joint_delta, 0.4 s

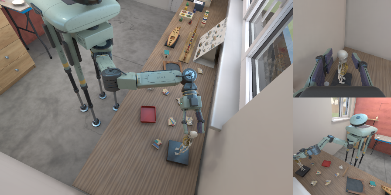R joints 34 111 -87 80 43 -93 84, 955 -65 1054, 69 -62 -39, -67 -74 0, 56. Torso joints 546. Base. Camera 955 -462 1682, -34 48 -81, 73 68 10

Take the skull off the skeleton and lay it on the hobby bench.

R502498493492498513500500 B500500500
